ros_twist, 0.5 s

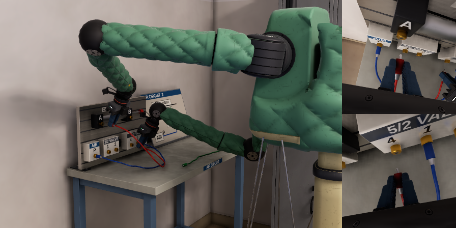R 863 -202 875, 49 4 -87, -6 -99 -8, 13. L 871 12 1020, 49 -10 -87, -5 -100 9, 13. Base. Camera -378 1593 1381, 50 -85 -16, -86 -51 0

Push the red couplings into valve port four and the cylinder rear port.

right_twist: {linear: {x: 0.028, y: -0.014, z: 0.003}, angular: {x: 0.00, y: 0.00, z: 0.01}}
right_gripper: {position: 0.000}
left_twist: {linear: {x: 0.032, y: 0.010, z: 0.001}, angular: {x: 0.00, y: 0.00, z: -0.02}}
left_gripper: {position: 0.000}
cmd_vel: {linear: {x: 0.000, y: 0.000}, angular: {z: 0.000}}
